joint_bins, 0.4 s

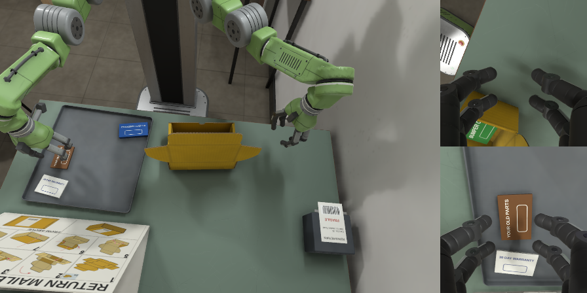R joints 4 0 75 31 50 -134 -43, 556 -228 60, 0 0 -100, 1 100 0, 49, tips 19 -32 146, 18 32 147, -18 31 147, -18 -32 147. L joints 41 1 89 18 126 149 -69, 442 473 124, 2 -14 -99, 86 51 -6, 39, tips 18 28 147, 18 -28 147, -18 -28 147, -18 28 146. Torso joints 674. Base. Camera 825 229 808, -41 6 -91, -7 99 10

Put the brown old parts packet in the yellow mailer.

128 124 117 137 119 142 117 99 128 128 128 128 128 128 128 128 128 128 128 128 128 128 128 128 128 128 128 81 128 128 128 128 128 128 128 128 128 128 128 128 128 128 128 128
